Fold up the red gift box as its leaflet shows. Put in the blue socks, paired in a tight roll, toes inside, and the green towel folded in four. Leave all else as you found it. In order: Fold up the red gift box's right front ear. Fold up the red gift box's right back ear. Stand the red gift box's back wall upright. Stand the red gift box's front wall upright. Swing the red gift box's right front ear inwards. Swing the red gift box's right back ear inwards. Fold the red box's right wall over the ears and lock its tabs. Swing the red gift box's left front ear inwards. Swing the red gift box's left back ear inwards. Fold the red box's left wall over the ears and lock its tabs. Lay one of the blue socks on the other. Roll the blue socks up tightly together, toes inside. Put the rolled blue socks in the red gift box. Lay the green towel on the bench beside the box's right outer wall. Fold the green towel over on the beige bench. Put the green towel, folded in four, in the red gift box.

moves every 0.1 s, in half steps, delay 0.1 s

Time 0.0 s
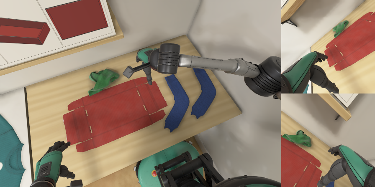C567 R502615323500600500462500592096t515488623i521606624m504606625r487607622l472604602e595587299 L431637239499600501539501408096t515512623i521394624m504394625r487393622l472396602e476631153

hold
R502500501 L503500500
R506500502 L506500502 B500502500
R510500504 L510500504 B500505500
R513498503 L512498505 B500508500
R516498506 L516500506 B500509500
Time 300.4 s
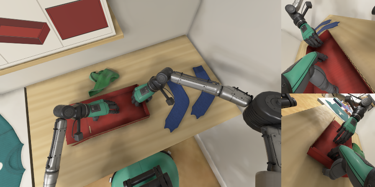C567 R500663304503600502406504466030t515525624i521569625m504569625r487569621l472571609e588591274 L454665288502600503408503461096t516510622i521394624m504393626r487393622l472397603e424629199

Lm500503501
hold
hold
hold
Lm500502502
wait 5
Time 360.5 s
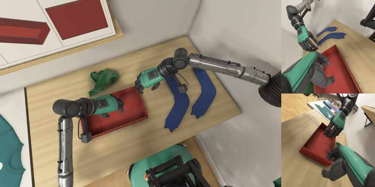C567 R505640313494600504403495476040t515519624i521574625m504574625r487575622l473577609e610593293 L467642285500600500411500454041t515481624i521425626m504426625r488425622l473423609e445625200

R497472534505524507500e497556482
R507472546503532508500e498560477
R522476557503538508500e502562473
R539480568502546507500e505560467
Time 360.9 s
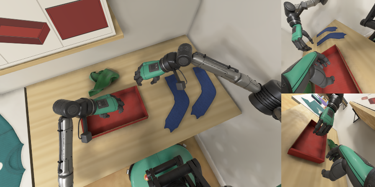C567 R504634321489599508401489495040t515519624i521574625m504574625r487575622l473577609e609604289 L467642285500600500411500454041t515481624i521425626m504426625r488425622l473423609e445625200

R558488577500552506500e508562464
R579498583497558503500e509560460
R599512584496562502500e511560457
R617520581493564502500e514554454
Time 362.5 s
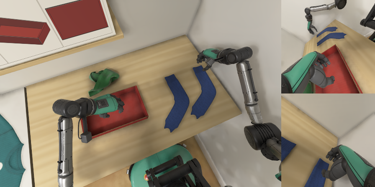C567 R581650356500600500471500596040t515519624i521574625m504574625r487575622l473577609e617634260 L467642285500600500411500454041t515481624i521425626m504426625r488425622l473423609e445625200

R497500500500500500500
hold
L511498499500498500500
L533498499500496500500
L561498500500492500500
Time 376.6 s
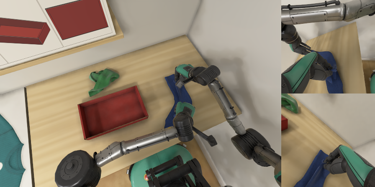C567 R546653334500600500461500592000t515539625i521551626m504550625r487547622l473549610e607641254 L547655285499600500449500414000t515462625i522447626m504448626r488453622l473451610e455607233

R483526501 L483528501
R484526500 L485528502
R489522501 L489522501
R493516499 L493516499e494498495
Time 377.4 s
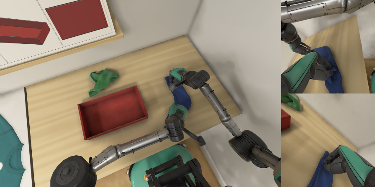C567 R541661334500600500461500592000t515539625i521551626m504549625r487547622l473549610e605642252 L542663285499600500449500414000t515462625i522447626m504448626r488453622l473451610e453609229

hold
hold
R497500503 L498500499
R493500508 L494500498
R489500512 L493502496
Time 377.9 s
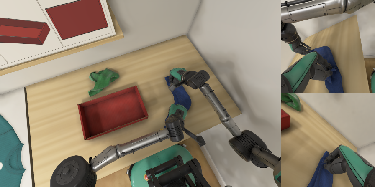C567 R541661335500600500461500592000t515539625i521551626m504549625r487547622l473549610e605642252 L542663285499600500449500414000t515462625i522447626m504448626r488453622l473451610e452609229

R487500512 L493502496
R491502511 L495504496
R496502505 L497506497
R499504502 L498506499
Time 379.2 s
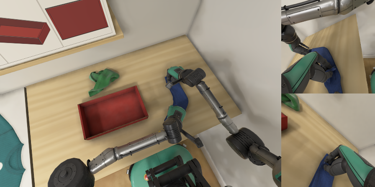C567 R539662338500600500461500592015t515532625i521560627m504564627r487561623l470565611e602641255 L541664284500600500449500414015t515468625i521441627m504436625r487438623l471436611e451609227

R496500507t500490499m500509498r501509499l502507499 L495504493t500510500i500482497m500487499r501492498l501492499
R496500507i500504499m500505499r500507499l501503499 L495502493i500487497m500492499r500494499l501495499
R498500506m500501500 L494502495i500491498m500495500
R498498506m500499500 L497500495
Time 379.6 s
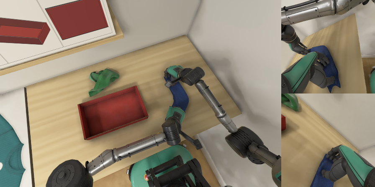C567 R538663339500600500462500592043t515518624i521576626m504577625r487575621l472577609e601640256 L540664282499600500449500414047t515482624i521420623m504421624r487426621l472424609e450610226

R498498506 L497500495t501493499i500501502m500499501
R496500507t500501500m500499500 L495500493t501484497i500508502m500503501
R496500507 L495502493t502474494i500515501m500507500
R498500506 L497502495t503471490i500518498m500509499r500501500
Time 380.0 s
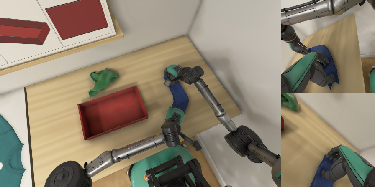C567 R537663340500600500462500592042t515518624i521575626m504576625r487576621l472577609e600640257 L539664281499600500449500414035t516471623i521422625m504420625r487424621l472423609e449610225

R499498504 L497502495t501484495i500512498m500508499r500503500l500503500
R500500503 Lt500499501i500504500r500506500l500506500
R500500503 L498500496t499508505i500500501m500502501r500506500l500507500
Lt499509505i500499501r500505500
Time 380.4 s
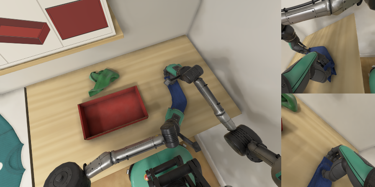C567 R537662341500600500462500592042t515518624i521575626m504576625r487576621l472577609e600640257 L538665281499600500449500414008t517454619i521433624m504429624r487429621l472427609e448610225

Lt499508503r500504500l500504500
Lm500501500r500503500l500503500
Lt499504501i500499500
Lt500504501
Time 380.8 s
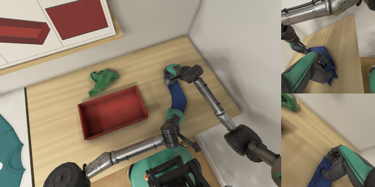C567 R537662341500600500462500592042t515518624i521575626m504576625r487576621l472577609e600640257 L538664280499600500449500414017t516463623i521433624m504429625r487434621l472432609e448610225

Li500498500r500501500
Lt500503501i500498501
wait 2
R500494500 Lt500501500
R500488500 L500500500i500498500
R502474501 L500494500
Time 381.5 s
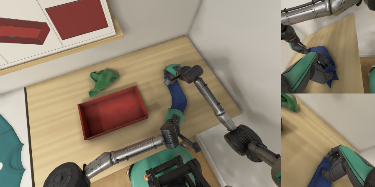C567 R537662341500600500462500592042t515518624i521575626m504576625r487576621l472577609e600640257 L538664280499600500449500414021t515467624i521432625m504429625r487435621l472432609e448610225

R505464504 L500484500
R513452506 L498470499t500501501m500500501
R525450511 L497460495
R539454516 L492456488t500512500i500497500m500497500r500492500l500492500
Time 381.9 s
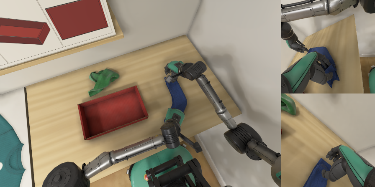C567 R538656342500600500462500592042t515519624i521575626m504576625r487576621l472577609e600638259 L538662280499600500449500414023t515468624i521430625m504430625r487435621l472432609e448609225

R548462521 L489456482t500513500i500495500m500495500r500489500l500490500e481476497
R547474520 L487460478t500511500
R538484514 L489470479
R522492508 L492484488498500499500
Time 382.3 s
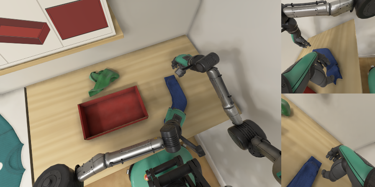C567 R547648346500600500461500592042t515519624i521575626m504576625r487576621l472577609e603636263 L536653277499600500449500414039t515480624i521426625m504425625r487425621l472423609e444604224

hold
hold
L500500500
Lt500496500i500502500m500503500r500502500l500503500
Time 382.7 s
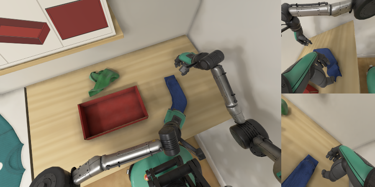C567 R550647347500600500461500592042t515519624i521575626m504576625r487576621l472577609e605636263 L535651275500600500449500414041t515481625i521425625m504425625r487424621l472422609e443604223

L500508500t500494500i500504500m500505500r500505500l500505500
L499516502t500494500m500505500l500505500
L499526504t500495500i500504500m500505500r500505500l500505500
L499532504i500504500m500504500r500504500l500504500
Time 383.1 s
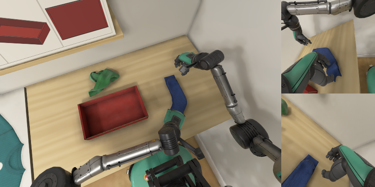C567 R550647347500600500461500592042t515519624i521575626m504576625r487576621l472577609e605636263 L535653276500600500449500414031t515476625i521429625m504430625r487428621l472427609e443604223

L500536503t500498500i500504500m500503500r500504500
L499534502t500498499i500501500
L500534500t501489497i500504499m500503499
L500534500t500498500i500500501m500501500r500502500l500502500
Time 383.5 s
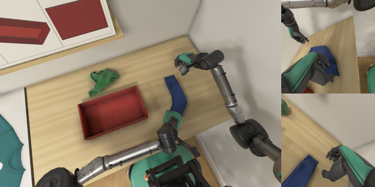C567 R550647347500600500461500592042t515519624i521575626m504576625r487576621l472577609e605636263 L535660276500600500449500414024t515472624i521432625m504433625r487433621l472431609e444607222

L500528500t500493498i500503499m500502499r500505500l500505500
L500518500t499506501i500500501m500499500r500500501l501500500
L498510499500498500500r500498500l500498500
Li500499501m500498501
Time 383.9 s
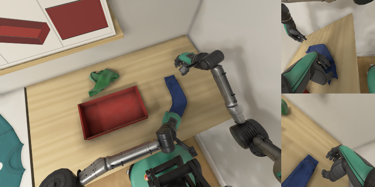C567 R550647347500600500461500592042t515519624i521575626m504576625r487576621l472577609e605636263 L535665277500600500449500414019t515469623i521435625m504435624r487435622l473433609e445610220

Lt500502501
Li500498500m500498501
Lm500498501
hold
Lt500497500i500501501m500501501r500502500l500503500
Lt500495500i500503501m500504501r500505500l500505500
Lt500495500l500505500
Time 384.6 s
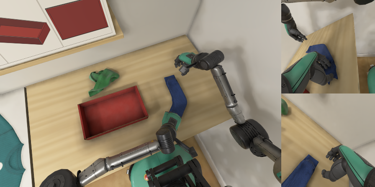C567 R550647347500600500461500592042t515519624i521575626m504576625r487576621l472577609e605636263 L535665276500600501450501414022t515472624i521435625m504435625r487433621l472431609e445610220

L498508499t500495500i500505500m500505500r500505500l500505500
R500500500 Lt500495500i500506500m500505500r500505500l500505500
Lt500495500i500506500m500505500r500505500l500505500
Lt500495500i500506500m500505500r500505500l500505500
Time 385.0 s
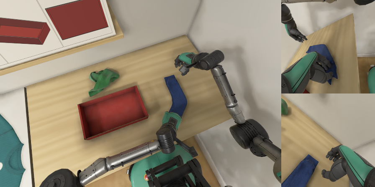C567 R550647347500600500461500592042t515519624i521575626m504576625r487576621l472577609e605636263 L535664277501600501450501414011t515466625i521439626m504440625r487440621l472438609e445610220

Lt500495500i500507500m500505500r500505500l500505500
Lt500495500i500507500m500505500r500505500l500505500
Lt500494500i500502499m500505500r500505500l500506500
Lt500493500i500501499m500505500r500505500l500506500
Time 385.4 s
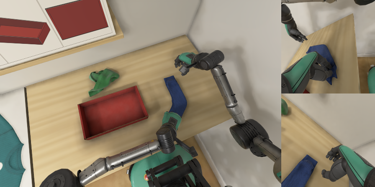C567 R550647347500600500461500592042t515519624i521575626m504576625r487576621l472577609e605636263 L535664277501600501450501414000t515461625i521445627m504446626r487446622l472444609e445610220

Li500500499m500506500r500505500
Lt500495498i500506498m500501499r500504500l501503500
Lt501487496i500509497m500504498
Lt502482493i499510496m501506497
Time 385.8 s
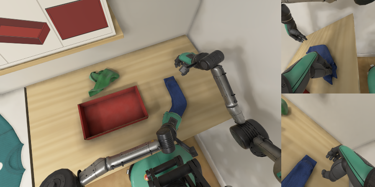C567 R550647347500600500461500592042t515519624i521575626m504576625r487576621l472577609e605636263 L535664277500600500450501414000t515459626i521450625m504450626r487452622l472450609e445610220

Lt502480493i499510496
hold
Li499510496
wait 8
L498494499497500503500e499490510
L499482502495500503500e501482517
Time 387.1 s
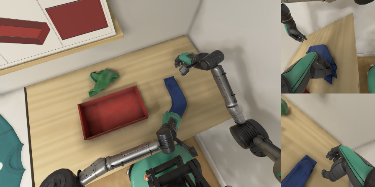C567 R550647347500600500461500592042t515519624i521575626m504576625r487576621l472577609e605636263 L535664277500600500450500414000t515458626i521452625m504450626r487453622l473451609e445610220

L502470504489500506500
L503462508485500508500
L505464510482500511500
L506472511482500511500
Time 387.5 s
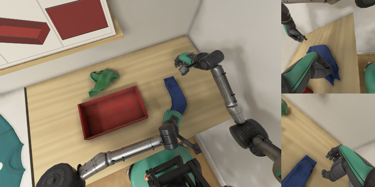C567 R550647347500600500461500592042t515519624i521575626m504576625r487576621l472577609e605636263 L535659277496600494450492414000t514458626i521451625m504450626r487453622l473451609e446606225

L506482508484500510500
L505490507489500506500
L503494503495500503500
hold
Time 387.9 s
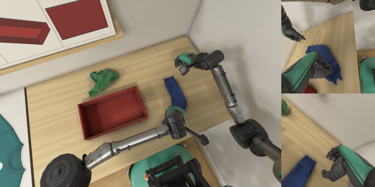C567 R550647347500600500461500592042t515519624i521575626m504576625r487576621l472577609e605636263 L536655278490598483451480415000t514458626i521451625m504450626r487453622l473451609e450602231

hold
hold
L495506496504500498500
L492512491507500495500
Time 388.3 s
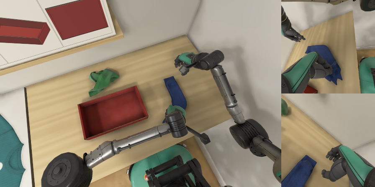C567 R550647347500600500461500592042t515519624i521575626m504576625r487576621l472577609e605636263 L536655278490598482451479415000t514458626i521451625m504450626r487453622l473451609e451602232

L490518484512500492500
L490522481516500490500
L490526481516500490500
L492528482516500490500
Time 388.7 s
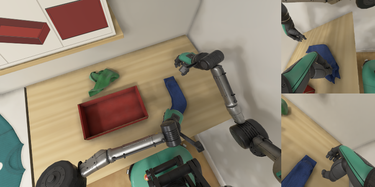C567 R550647347500600500461500592042t515519624i521575626m504576625r487576621l472577609e605636263 L534659276495599492450490414000t514458626i521451625m504450626r487453622l473451609e447605226

L493524486512500492500
L497516492508500494500
L498508496505500497500
hold
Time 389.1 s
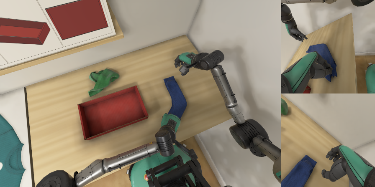C567 R550647347500600500461500592042t515519624i521575626m504576625r487576621l472577609e605636263 L533663274499600499450499414000t514458625i521451625m504450626r487453622l473451609e443608220

hold
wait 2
L502500501
L500500503t502490497i500501500m500499499r500494501l499495501
L502498504501500498500t501508499i500488501m499488500r499487501l498486501
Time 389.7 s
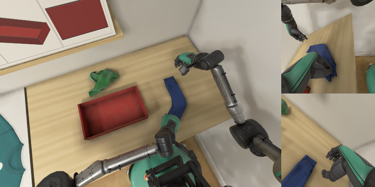C567 R550647347500600500461500592042t515519624i521575626m504576625r487576621l472577609e605636263 L533663274500600500450500414000t514458626i521451625m504450626r487453622l473451610e443609219

L503494505503500497500t501519499i501478501m500484500r499478500l498478501
L505490507t501520499i501480500m500481500r500484500l500482500
L505486510t500515499i499486499r501492499l501492499
L505488512503500500500i499495499r501494499l502494498
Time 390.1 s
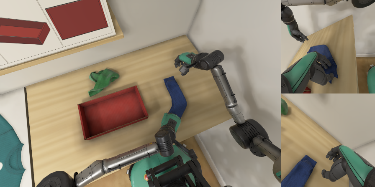C567 R550647347500600500461500592042t515519624i521575626m504576625r487576621l472577609e605636263 L534662275501600501450502414029t515475624i522431626m504431626r487432622l471430611e443609219

L507492514504500498500l501496499
L507500514504500498500r500496500
L508504512504500498500t500500501
L506508508e505500504
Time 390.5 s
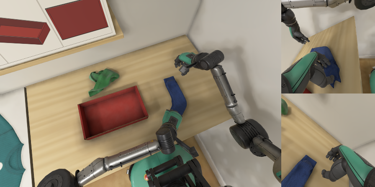C567 R550647347500600500461500592042t515519624i521575626m504576625r487576621l472577609e605636263 L535661278502600504450504414036t515479624i521428625m504428625r487428621l473425609e444609220

L505510504501500498500e503500503
L500512503
L500516500
L500514500
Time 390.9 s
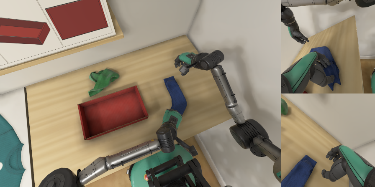C567 R550647347500600500461500592042t515519624i521575626m504576625r487576621l472577609e605636263 L536663279502600505450505414036t515478625i521428625m504428625r487427621l473425609e445609221

L501512498
hold
L500510500
Lt500500499
L498510499
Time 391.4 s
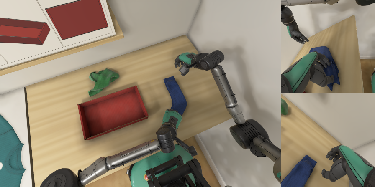C567 R550647347500600500461500592042t515519624i521575626m504576625r487576621l472577609e605636263 L536664279502600505450505414036t515479624i521429625m504428625r487427621l473425609e445610221

Li500498500
Lt501500500i500498501
Lt501499501i500501501m500502501r500503500l500502500
Lt500497500i500503500m500504500r500505500l500504500
L498508499t500496500i500505500m500505500l500505500
Lt500495500i500505500m500505500r500505500l500505500
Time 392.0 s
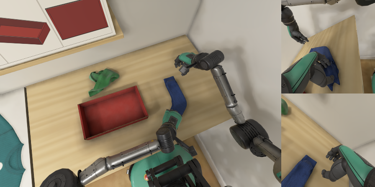C567 R550647347500600500461500592042t515519624i521575626m504576625r487576621l472577609e605636263 L536664279503600505450506414033t515478624i521430625m504430625r487431621l473428609e445610220

L498508499i500505500m500505500r500505500l500505500
Lt500496500i500506500m500505500r500505500l500505500
Lt500496500i500506500m500505500r500505500l500505500
Lt500496500i500506500m500505500r500505500l500505500
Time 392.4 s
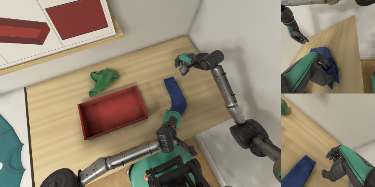C567 R550647347500600500461500592042t515519624i521575626m504576625r487576621l472577609e605636263 L536664279503600505450506414023t515474624i521435626m504436625r487437622l473434609e445610221

Lt500496500i500506500m500505500r500505500l500505500
Lt500496500i500507499m500505500r500505500l500506500
Lt500495500i500507499m500505500r500505500l500506500
Lt500495500i500507499m500505500r500505500l500506500
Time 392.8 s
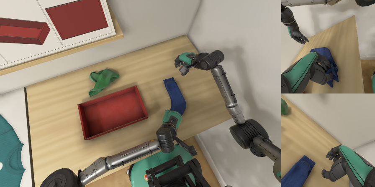C567 R550647347500600500461500592042t515519624i521575626m504576625r487576621l472577609e605636263 L536664279503600506450506414013t515469624i521441626m504441625r487443622l472441609e445610220

Lt501495500m500505500r500505500l500506500
Lt501494500i500505500m500505500r500505500l500506500
Lt501494500i500501500m500505500r500505500l500505500
Lt500493500m500505500r500505500
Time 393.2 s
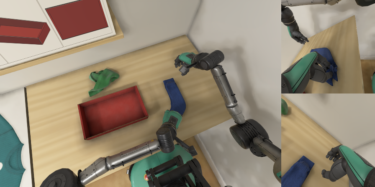C567 R550647347500600500461500592042t515519624i521575626m504576625r487576621l472577609e605636263 L536664279503600505450506414005t515466625i521445626m504447625r487449622l472449610e445610221

Lt500491499i500500499m500506499
Lt501492498i500504499m500502499
Lt502484495i499509498m500505498
Lt503477491i499513496m501506497
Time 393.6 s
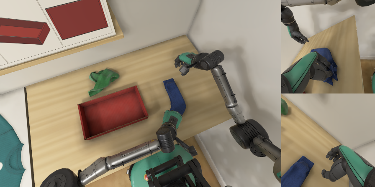C567 R550647347500600500461500592042t515519624i521575626m504576625r487576621l472577609e605636263 L536664279503600505450506414002t514464626i521445626m504448626r487453622l472451610e445610221

Lt503475490i499514495m501508496
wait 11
L498500499495500503500
L498488499490500505500
L499478502488500508500
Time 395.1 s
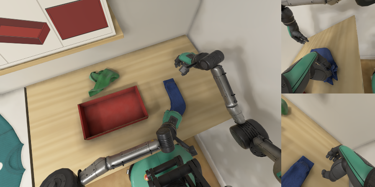C567 R550647347500600500461500592042t515519624i521575626m504576625r487576621l472577609e605636263 L536664279502600504450505414000t515462625i522447626m504448626r487453622l472451610e445610221

L500470503486500509500
L503470505485500511500
L503474505484500510500
L503482505486500507500
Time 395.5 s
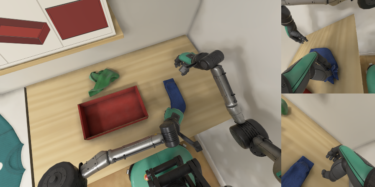C567 R550647347500600500461500592042t515519624i521575626m504576625r487576621l472577609e605636263 L536659279496600495450494414000t515462625i522447626m504448626r487453622l472451610e447606226

L502490504490500505500
hold
L500498500
hold
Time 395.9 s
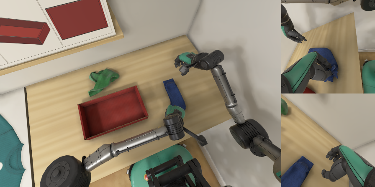C567 R550647347500600500461500592042t515519624i521575626m504576625r487576621l472577609e605636263 L536657280493599488450486415000t515462625i522447626m504448626r487453622l472451610e450604230

hold
R515500508 L502498504496500505500
R531498516500502500500 L503494508489500506500
R550498525499504502500 L509490514482500511500e531480535
R560498531499504502500 L511492518478500513500e540478540
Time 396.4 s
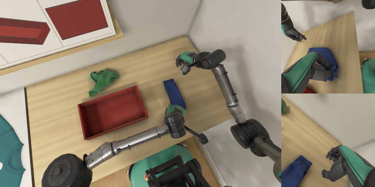C567 R552647348500600500462500592042t515519624i521575626m504576625r487576621l472577609e606635263 L537656280491598484450482415000t515462625i522447626m504448626r487453622l472451610e451603232

R568498535500504500500 L513494519477500514500
R568496535500506500500 L510498519477500514500
R566496534500506500500 L511500521476500516500
R563496534 L513504522476500516500
